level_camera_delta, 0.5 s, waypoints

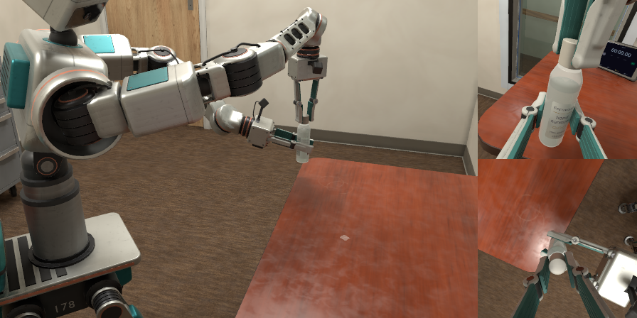R 194 494 1341, 0 100 -1, -92 0 -38, 26. L 205 591 1339, 95 26 -16, -17 -1 -99, 36. Camera 700, 0 43 90, 100 1 0

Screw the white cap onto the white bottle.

R499503501500631500488 L499500501500484500491
